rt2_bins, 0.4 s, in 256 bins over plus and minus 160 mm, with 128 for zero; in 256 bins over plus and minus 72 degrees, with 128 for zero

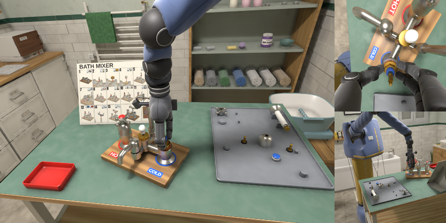R 707 -23 118, 1 0 -100, 86 -51 1, 29, tips 0 -27 177, 15 25 178, -15 24 178. Base. Camera 227 146 552, 78 -31 -54, -40 -91 -6

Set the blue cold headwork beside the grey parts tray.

0 128 128 128 129 128 60 196 128 129 128 128 128 128 128 128 128 128 128 128
